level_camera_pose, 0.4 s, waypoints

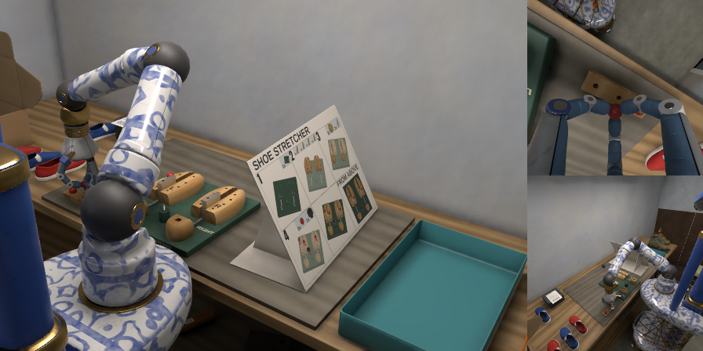R -451 693 1294, 0 100 1, -82 -1 57, 16, tips 0 -16 132, 14 8 132, -14 7 132. Base. Camera 754, 1 45 89, 100 -3 0
R387673574500600501418499557016t500500500i500500500m500500500 B500500500

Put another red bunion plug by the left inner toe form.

R408661564499600502417498556001t500502499i495498498m504498498
